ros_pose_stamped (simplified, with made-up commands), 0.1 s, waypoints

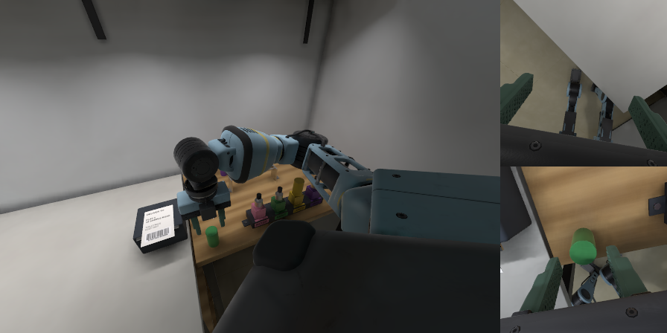R 422 -250 80, 1 0 -100, -56 -83 0, 52. L 442 134 272, 0 0 -100, 0 -100 0, 110. Head -57 34. Camera 183 -74 460, 45 -69 -57, -84 -54 0
right_pose: {position: {x: 0.4221, y: -0.2504, z: 0.0804}, orientation: {x: 0.956, y: -0.294, z: 0.005, w: 0.001}}
right_gripper: {position: 0.0518}
left_pose: {position: {x: 0.4421, y: 0.1338, z: 0.2721}, orientation: {x: 1.000, y: 0.001, z: 0.000, w: 0.000}}
left_gripper: {position: 0.1100}
head: {pan: -1.000, tilt: 0.601}

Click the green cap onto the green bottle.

right_pose: {position: {x: 0.4228, y: -0.2504, z: 0.0760}, orientation: {x: 0.955, y: -0.298, z: 0.002, w: 0.000}}
right_gripper: {position: 0.0523}
left_pose: {position: {x: 0.4422, y: 0.1337, z: 0.2721}, orientation: {x: 1.000, y: 0.001, z: 0.000, w: 0.000}}
head: {pan: -0.999, tilt: 0.601}
